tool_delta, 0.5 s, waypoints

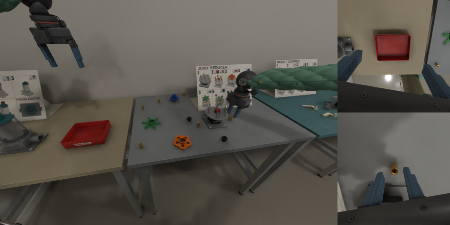R 381 399 545, 0 100 0, 43 0 -90, 34. L -421 108 495, 0 100 0, 100 1 -8, 110. Base. Camera 451, 0 58 81, 100 0 0

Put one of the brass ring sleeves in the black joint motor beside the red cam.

R499501525 L500500500 B500500500
